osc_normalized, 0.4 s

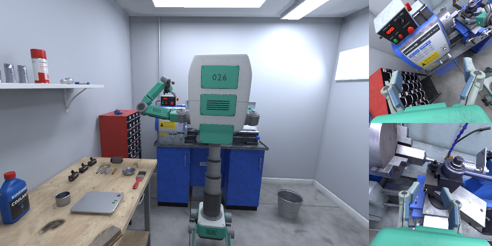R 635 141 255, 88 6 -47, 8 -100 0, 48. L 367 471 535, 73 -5 -68, -26 -94 -21, 116. Base. Camera -1475 74 630, 97 13 -20, 13 -99 2

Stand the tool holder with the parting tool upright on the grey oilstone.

[0.043, 0.005, -0.041, 0.000, 0.000, 0.000, 0.26, 0.003, 0.000, -0.001, 0.000, 0.000, 0.000, -1.00, 0.000, 0.000, 0.000]
